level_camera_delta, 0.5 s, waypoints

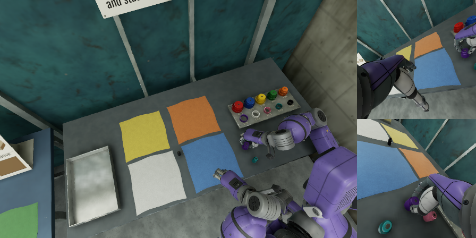R 279 946 341, -1 100 0, -76 0 65, 21, tips 15 27 124, 23 64 125, 6 64 126, -10 40 59. L 147 813 126, 0 100 0, 61 0 -79, 96, tips 15 12 123, 21 -106 124, 4 -106 125, -13 -107 122. Base. Camera 989, -7 88 47, 100 8 0

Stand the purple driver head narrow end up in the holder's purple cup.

R501453509500500500485t502522494i499490497m500487495r499502497 L500500500 B500500500
